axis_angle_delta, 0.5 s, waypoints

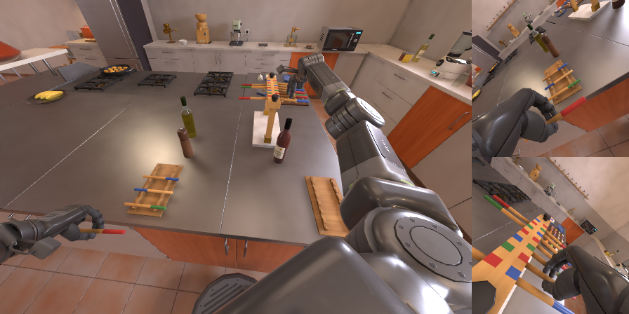R 625 -655 264, 14 -13 -98, 81 -56 19, 10, tips 15 33 125, 25 58 126, 6 59 126, -10 43 56, -22 42 51. L 402 237 141, 0 0 -100, -86 50 0, 7, tips 15 -36 124, 24 -58 125, 6 -58 125, -10 -43 55, -22 -42 51. Base. Head -28 45. Camera 64 -39 606, 62 -33 -71, -47 -88 0

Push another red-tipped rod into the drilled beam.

right position: 0.0 0.0 0.0; rotation: 0.62 -0.72 0.31 0.8; gripper: 2.1; thumb: 0.0 -0.4 0.0; index: -0.1 0.6 0.0; middle: 0.0 0.6 0.0; ring: 0.0 -0.2 0.4; little: 0.0 -0.1 0.4
left position: 0.0 -0.1 0.0; rotation: -0.57 -0.45 -0.69 0.2; gripper: 0.0; thumb: 0.1 -1.2 -0.4; index: -0.1 0.6 -0.2; middle: -0.1 0.6 -0.3; ring: 0.0 0.1 0.1; little: 0.0 0.0 0.0
base: 0.0 0.0 0.0
head: 0.1 0.0
